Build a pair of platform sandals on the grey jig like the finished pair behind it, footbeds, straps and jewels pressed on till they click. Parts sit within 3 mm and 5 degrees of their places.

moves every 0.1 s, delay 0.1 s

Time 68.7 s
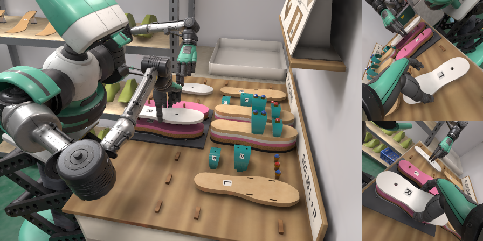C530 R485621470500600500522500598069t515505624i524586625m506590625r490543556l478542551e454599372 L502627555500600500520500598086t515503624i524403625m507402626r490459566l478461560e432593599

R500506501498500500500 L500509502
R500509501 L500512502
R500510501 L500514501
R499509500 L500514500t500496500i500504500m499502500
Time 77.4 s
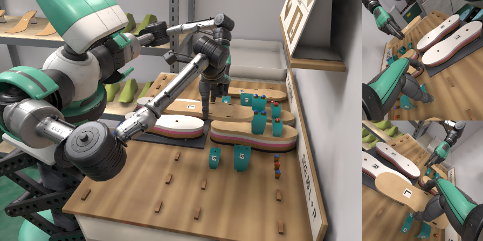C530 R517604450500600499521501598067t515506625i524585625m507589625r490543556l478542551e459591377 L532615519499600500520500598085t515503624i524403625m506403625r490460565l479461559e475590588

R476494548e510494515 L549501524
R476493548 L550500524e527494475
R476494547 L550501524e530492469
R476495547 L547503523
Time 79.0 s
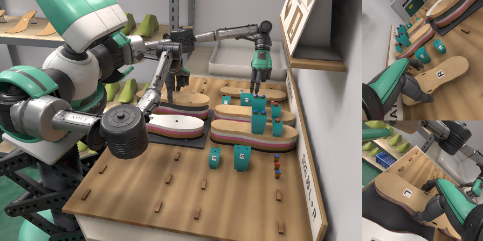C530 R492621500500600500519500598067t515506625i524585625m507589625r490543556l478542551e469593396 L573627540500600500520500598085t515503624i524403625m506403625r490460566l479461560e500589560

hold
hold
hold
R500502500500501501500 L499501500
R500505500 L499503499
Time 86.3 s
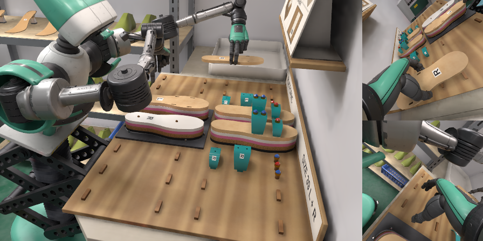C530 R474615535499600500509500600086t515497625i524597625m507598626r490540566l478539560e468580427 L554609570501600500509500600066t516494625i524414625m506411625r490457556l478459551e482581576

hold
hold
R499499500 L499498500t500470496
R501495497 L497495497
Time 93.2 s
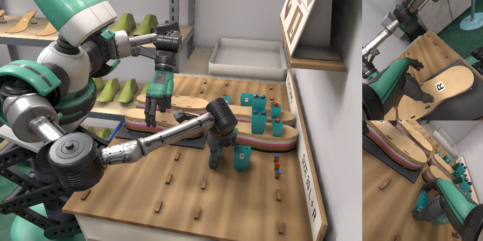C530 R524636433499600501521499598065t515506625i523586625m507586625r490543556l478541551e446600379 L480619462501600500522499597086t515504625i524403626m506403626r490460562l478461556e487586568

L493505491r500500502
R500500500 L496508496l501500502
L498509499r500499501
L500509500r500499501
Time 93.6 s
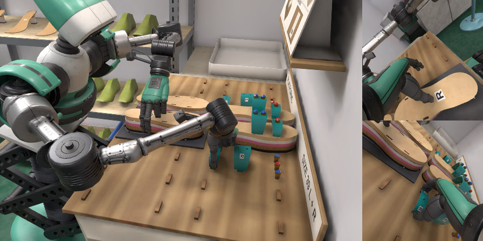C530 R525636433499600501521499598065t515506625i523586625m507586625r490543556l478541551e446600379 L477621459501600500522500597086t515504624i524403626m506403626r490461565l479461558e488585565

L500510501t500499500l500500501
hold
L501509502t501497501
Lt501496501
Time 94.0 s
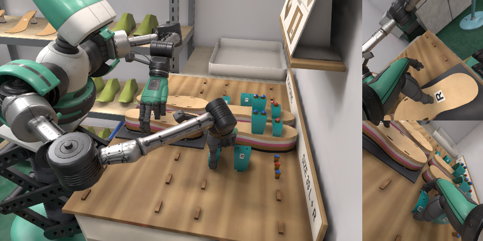C530 R524636433500600501521499598065t515506625i523586625m507586625r490543556l478541551e446600379 L477622458502600502522498597088t514506624i524403626m506403626r490460566l479461559e488585564

hold
Rt501529497
Lt501495501
R501498500 L501507502
R501493500 L501503502t502495501
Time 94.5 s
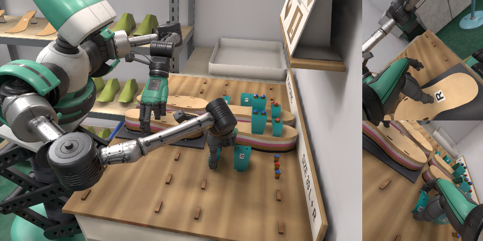C530 R524636433500600501521499598065t515506625i523585625m507586625r490543556l478541551e446600379 L477622458502600503522497597087t514505624i524403626m506403626r490460566l479461559e489585563

R501486501 L501499502
R499476503 L502493502t502495501
R497469504 L505487504t501497500i500499500m500499500
R494467508 L515484514t500501500
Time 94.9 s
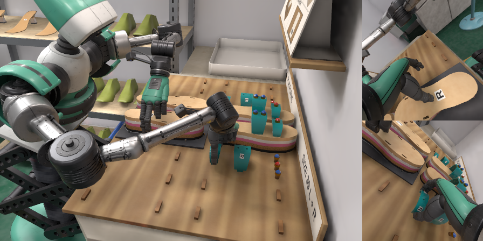C530 R525631434499600501521499598065t515506625i523585625m507585625r490543556l478541551e447598380 L478621459501600501522498597083t516502625i524403626m506403626r490460566l479461559e488585564

R491470512 L526485524t499503500e491498523
R488474518 L536491533t499503500
R485479522 L540496536500499500500
R483485525e498492498 L541500537
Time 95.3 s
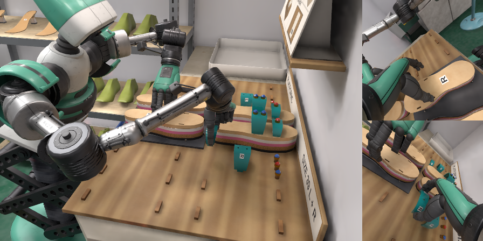C530 R521618438500600501521500598065t515506625i523585625m507585625r490543556l478541551e447594380 L488615468501600500522500597086t516503625i524402626m506402626r490460566l479461559e485585572

R483490526500501500500 L541501537
R482495527 L541502537
R481498528 L541502537
R481499529500500500500 L542502537e494501509
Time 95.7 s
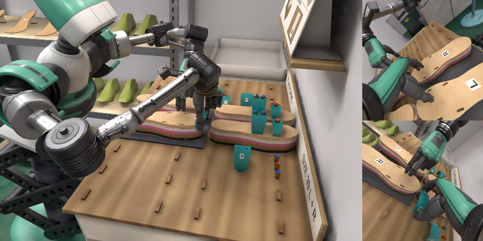C530 R514614449500600500522500598065t515506625i523585625m507585625r490543556l478541551e447591379 L505615484501600500522500598086t515504625i524402626m506402626r490460566l479461559e480589581

R481501528 L542501537501499500500e495499507
R481502528 L541501537e498500503
R482504527 L541503537e500502500
R487507520 L540505536500500500500e502502497
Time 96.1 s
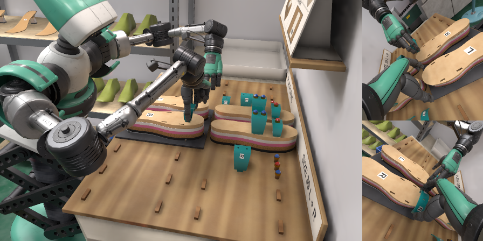C530 R505614461500600500522500598065t515506625i523585625m507585625r490543556l478541551e448591380 L522616500501600500521500598086t515504625i524402626m506402626r490460566l479461559e478590584

R492509512 L538507534e504501494
R496506506 L532511529
L525514523
L515515514
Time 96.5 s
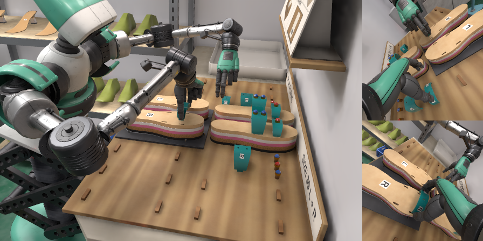C530 R501617467500600500522500598065t515506625i523585625m507585625r490543556l478541551e448591381 L538619514500600499521501598086t515504625i524402626m506402626r490460566l479461559e480591582

L507513506
L502508501
hold
hold
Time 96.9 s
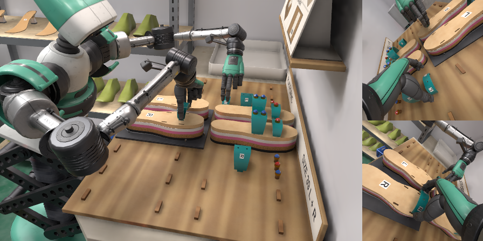C530 R501617467500600500522500598065t515506625i523585625m507585625r490543556l478541551e448592381 L543624518500600500521500598086t515504625i524402626m506402626r490460566l479461559e480593581

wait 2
R500503500500501500500 L500502500
R501505501500502500500 L500505500
R501506501 L500511500501500501500
R500505501 L500515500
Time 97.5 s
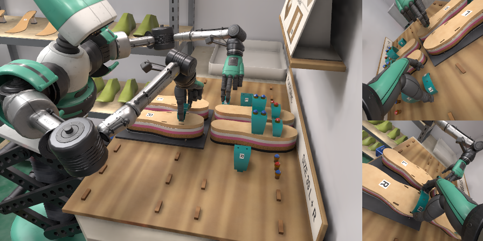C530 R502618468500600500523500597065t515506625i523585625m507585625r490543556l478541551e448592381 L543625518500600500521500598086t515504625i524402626m506402626r490460566l479461559e480593581

R500504500 L500518500
L500516500
L499512500
L499507500
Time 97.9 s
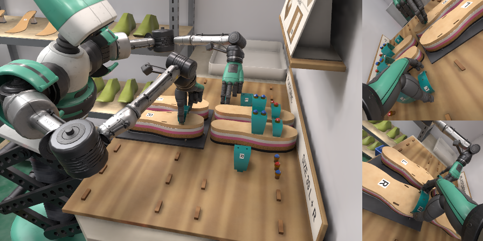C530 R502620468500600500523500597065t515506625i523585625m507585625r490543556l478541551e448593381 L543632518499600501521499598086t515504625i524402626m506402626r490460566l479461559e480596581

hold
L500501500
hold
hold
hold
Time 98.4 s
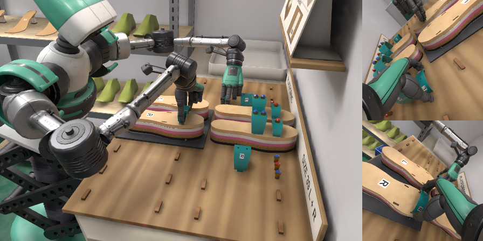C530 R502620468500600500523500597065t515506625i523585625m507585625r490543556l478541551e448593381 L543634518500600501521500598086t515504625i524402626m506402626r490460566l479461559e480597581

R499500500500500501500 Lt500497500i500505500m500505500
R500501500 Lt500491500i500511500m500510500
R500502501500500501500 L500499501t500490500i500511500m500511500
R500503501 Lt500491500i500511500m500512500
R499504500 Lt499496500i500506500m500512500
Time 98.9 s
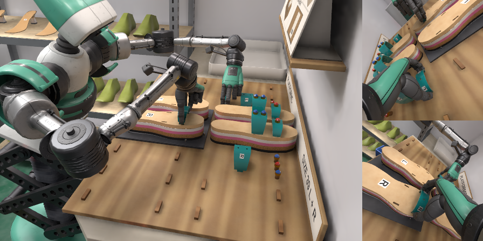C530 R502620468498600500523500597065t515506625i523585625m507585625r490543556l478541551e449593381 L543634518500600501521500598068t515496625i524413626m506412626r490460566l479461559e480597581

R499504500 Lt500497500i500501500m500501499
Lt500483500i499504500m500504499r500500498l500500498
Ri500485499 Lt501471498i499509500m500508498r500500497l501500497
R500500500t502530496 Lt502470497i499512499m500512498r500500497
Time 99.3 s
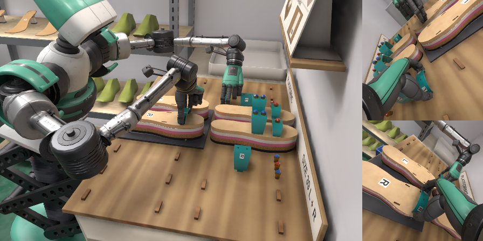C530 R502622468498600500523500597065t515506625i523585625m507585625r490543556l478541551e448594381 L543634518500600501521500598066t515495625i523414626m506414625r490460565l478461558e480596581

Lt502471496i499515499m500515497r500500497l501499497
Lm500516497r500500497
Li499516499r500500497l500500498
Lr500500497l500500498
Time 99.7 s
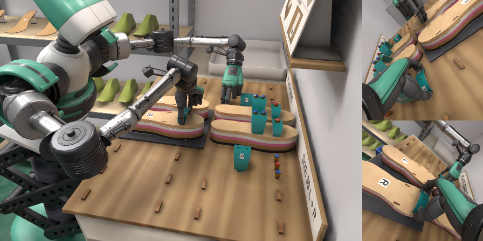C530 R502622468498600500523500597065t515506625i525585626m507586625r490543556l478541551e448594381 L543634518500600501521500598065t515493625i523414626m506414625r490460561l479460555e480596581

R500501500
R500503500 Li499515499r500499497l500499498
R500506500
R500509500
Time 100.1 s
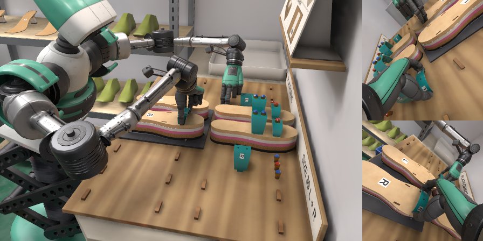C530 R502622468498600500523500597065t515506624i525585626m507586625r490543556l478541551e448594381 L543634518500600501521500598065t515494625i524414626m507414625r490459558l479459553e480596581

R500510500t503530497i498485499m499486498 L500500499r499499499l500499499
R500511500
R500511499
R500511499 Lr500498499
hold
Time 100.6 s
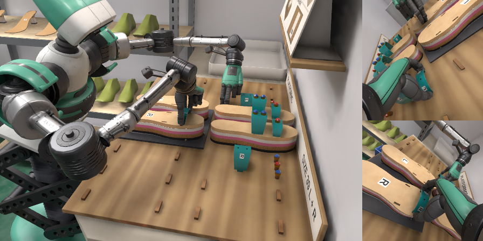C530 R502622468499600501523499597065t515505624i524585625m507585625r490543556l478541551e448595381 L543634518500600501521500598065t515494625i524414626m507414625r490458557l478458551e480596581

hold
R500508499t501516500i499493500m500493499
R500505499t499500500i500499500m500499500
R500502499t500499500i500501500m500501500
R500499499t500499500i500502500m500502500
R500495499t500499500i500502500m500502500 L500499500
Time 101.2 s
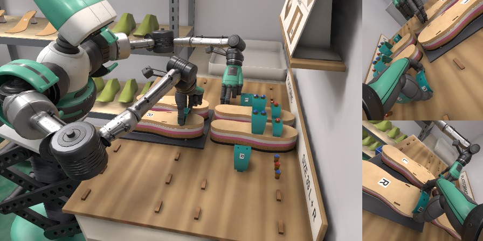C530 R502622468498600500523500597068t514503624i524586625m507586625r490543556l478541551e448595381 L543634518500600501521500598065t515494625i524414626m507414625r490457556l478458551e480597581

R499491500t500498500i500503500m500503500
R499485500t500496500i500506500m500506500r500498504l500500502
R499481500t501498500l500499503e502489502
R498482495r500498507l501498506e499490499
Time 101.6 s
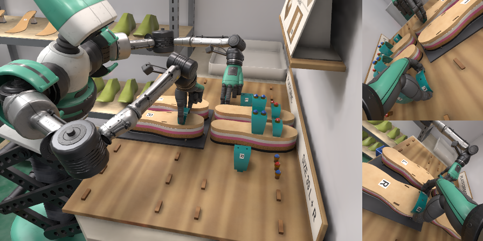C530 R502619468498600500523500597075t514500624i524590625m507590625r490543557l478541551e449593381 L543634518500600501521500598065t515494625i524414626m507414625r490457556l478458551e480596581

R497487488e494494494
R496493482r500500504l500500503 Le500496501
R495497479r500500502l500500502
R494501480r500500502l500500502
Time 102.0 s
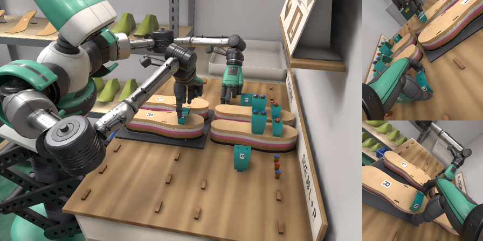C530 R501613463498600500523500597079t515500624i524593625m507593625r490541563l479540557e447590379 L543634518500600500521500598065t515494625i524414626m507414625r490457556l478458551e480596581

R495503483
R498506489r500500501
R499509496
R500510500
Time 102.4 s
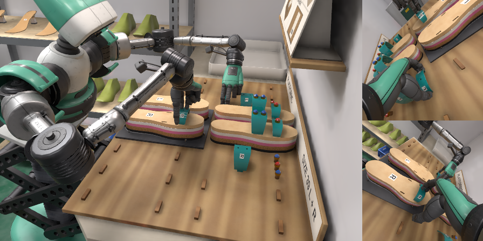C530 R499614456498600500523500597079t515500624i524593625m507593625r490541565l478540559e442592375 L543634518500600501521500598065t515494625i524414626m507414625r490457556l478458551e480596582

R500511500m500500501
hold
R500510499m500500502
hold
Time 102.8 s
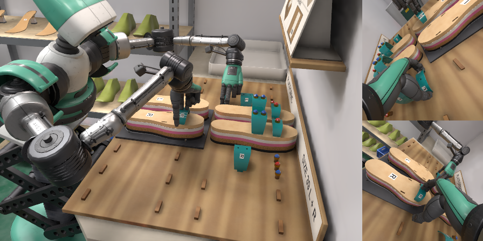C530 R499615456500600503524498597079t515500624i524594625m506594624r490541566l478540559e441593374 L543634518500600501521500598065t515494625i524414626m507414625r490457556l478458551e480595582

hold
R500510500497499502500
Ri500499500m500500502
hold
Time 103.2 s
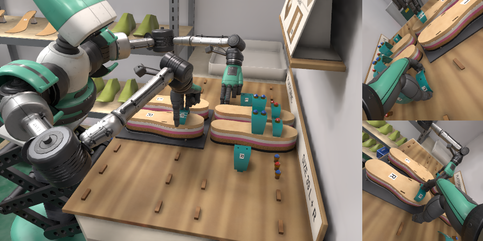C530 R499615456500600503523497597079t515500624i524594625m506593624r490541566l478540559e441593374 L543634518500600501521500598065t515494625i524414626m507414625r490457556l478458551e480596582

hold
R499511500m500500503
R499512500
Ri501499501 Lt503471497
Rm500501503
